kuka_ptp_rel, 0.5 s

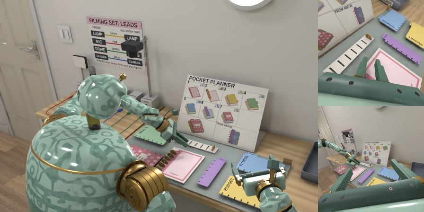R joints 5 43 54 120 -88 92 -71, 412 -394 1083, 67 74 -7, 74 -66 12, 110. L joints 112 34 -117 107 -132 31 39, 582 38 875, 46 -56 -69, -77 -64 0, 22. Torso joints 226. Base. Camera -329 -786 1739, 60 64 -48, 71 -71 -7

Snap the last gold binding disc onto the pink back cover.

R: PTP_REL {A1 -0.06, A2 -0.07, A3 -0.03, A4 0.02, A5 -0.03, A6 -0.01, A7 -0.07}
L: PTP_REL {A1 -5.09, A2 -10.64, A3 6.42, A4 -5.66, A5 -18.59, A6 23.95, A7 18.65}
